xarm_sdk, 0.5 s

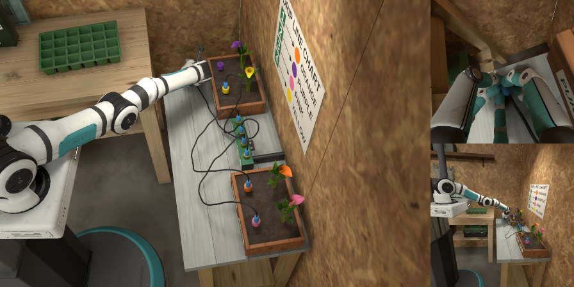R 446 716 23, -23 64 -73, 31 -66 -68, 15, tips 0 -14 143, 10 -3 142, 14 10 144, -13 10 144, -10 -3 141. Base. Camera 573 -483 1342, -1 54 -84, 100 0 -2
arm.set_servo_cartesian([446.1, 716.0, 23.1, -137.1, -3.0, 22.6])
arm.set_gripper_position(82)
arm.move_thumb(0.0, -13.5, 142.8)
arm.move_index(9.7, -3.4, 141.5)
arm.move_middle(13.6, 10.4, 144.4)
arm.move_ring(-13.1, 9.8, 143.8)
arm.move_little(-9.8, -3.5, 141.4)
base.move(0.0, 0.0, 0.0)

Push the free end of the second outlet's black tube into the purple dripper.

arm.set_servo_cartesian([446.3, 715.9, 23.5, -137.1, -3.1, 22.5])
arm.set_gripper_position(0)
arm.move_thumb(0.0, -9.5, 140.2)
arm.move_index(3.9, -1.2, 137.1)
arm.move_middle(1.8, 2.5, 136.9)
arm.move_ring(-1.5, 2.0, 136.1)
arm.move_little(-4.0, -1.1, 137.1)
base.move(0.0, -0.1, 0.0)
